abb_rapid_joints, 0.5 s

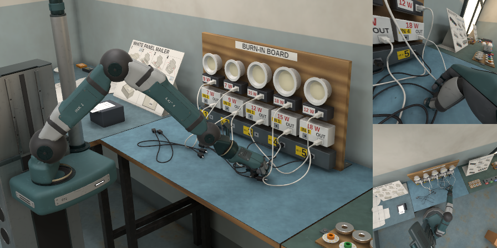R joints -46 38 100 -6 46, 493 506 14, -10 52 -85, 98 20 0, 16, tips 16 24 125, 15 67 125, 6 43 74. Torso joints 473. Base. Camera 1378 -687 802, -66 65 -38, 71 70 -5
MoveAbsJ [-46.5,37.9,100.3,-5.7,46.0], vmax, fine, tool0;
g_MoveTo 15.7;
Set_thumb [16.5,24.5,124.5];
Set_index [15.2,67.3,125.2];
Set_middle [6.2,43.1,73.9];
Set_torso [473.5];
Set_base [0.0,0.0,0.0];

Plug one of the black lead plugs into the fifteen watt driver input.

MoveAbsJ [-45.5,36.7,102.7,-6.9,46.1], vmax, fine, tool0;
g_MoveTo 13.7;
Set_thumb [13.7,26.8,124.4];
Set_index [14.4,68.1,126.2];
Set_middle [6.6,43.4,73.6];
